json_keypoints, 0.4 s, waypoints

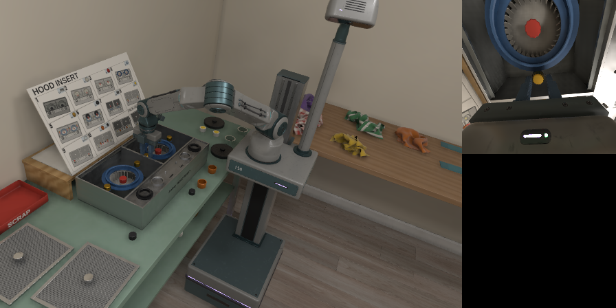R 325 -440 941, 0 0 -100, 1 100 0, 30. Base. Camera 1362 275 1834, -79 -26 -56, -41 90 16
{"arm": {"points": [324.2, -439.9, 1060.9, 324.6, -464.6, 940.9, 324.9, -414.9, 940.9]}, "base": [0.0, 0.0, 0.000]}

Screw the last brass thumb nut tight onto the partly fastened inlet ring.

{"arm": {"points": [323.8, -439.5, 1061.2, 344.3, -454.8, 941.4, 304.8, -424.6, 941.1]}}
